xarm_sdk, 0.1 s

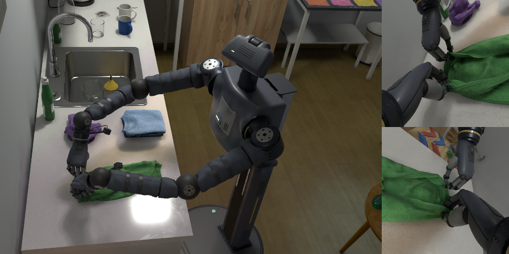R 672 -115 34, 0 -1 -100, 44 90 -1, 0, tips 16 45 122, 21 59 126, 3 57 125, -13 53 122, -28 54 110. L 685 -2 35, 1 0 -100, -41 91 0, 0, tips 17 -45 121, 21 -59 125, 4 -57 124, -12 -54 122, -27 -56 109. Base. Camera 917 1126 1434, -37 -65 -66, -91 41 11
right.set_servo_cartesian([671.9, -114.6, 34.0, -179.7, 0.2, 154.1])
right.set_gripper_position(0)
right.move_thumb(16.1, 44.6, 121.7)
right.move_index(21.1, 59.2, 125.5)
right.move_middle(3.4, 57.3, 125.0)
right.move_ring(-12.8, 52.7, 121.7)
right.move_little(-28.0, 54.4, 109.7)
left.set_servo_cartesian([685.5, -1.7, 34.9, 179.9, 0.4, -155.9])
left.set_gripper_position(0)
left.move_thumb(16.8, -44.6, 121.3)
left.move_index(21.3, -58.9, 125.2)
left.move_middle(4.4, -56.8, 124.1)
left.move_ring(-12.2, -53.6, 121.8)
left.move_little(-27.5, -55.5, 109.4)
base.move(0.0, 0.0, 0.0)

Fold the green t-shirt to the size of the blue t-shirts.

right.set_servo_cartesian([672.5, -114.3, 32.8, -179.7, 0.2, 154.1])
right.set_gripper_position(1)
right.move_thumb(17.0, 58.6, 115.5)
right.move_index(20.3, 46.2, 120.5)
right.move_middle(4.3, 51.9, 122.8)
right.move_ring(-12.8, 52.6, 121.7)
right.move_little(-27.9, 54.3, 109.7)
left.set_servo_cartesian([685.6, -1.5, 34.9, 180.1, -0.1, -155.9])
left.move_thumb(17.6, -57.6, 115.3)
left.move_index(20.4, -47.1, 121.0)
left.move_middle(3.9, -53.4, 123.0)
left.move_little(-27.4, -55.5, 109.4)
